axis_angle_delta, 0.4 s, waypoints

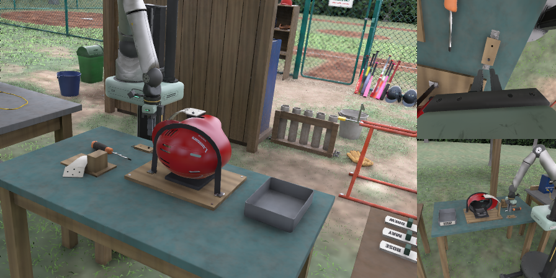R 299 321 91, 0 1 -100, -94 -34 -1, 15. Base. Camera 1489 1198 656, -83 -43 -37, -49 87 8

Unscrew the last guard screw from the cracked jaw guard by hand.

position: 0.7 2.2 9.3; rotation: 0.00 0.00 -1.00 48.2
base: 0.0 0.0 0.0
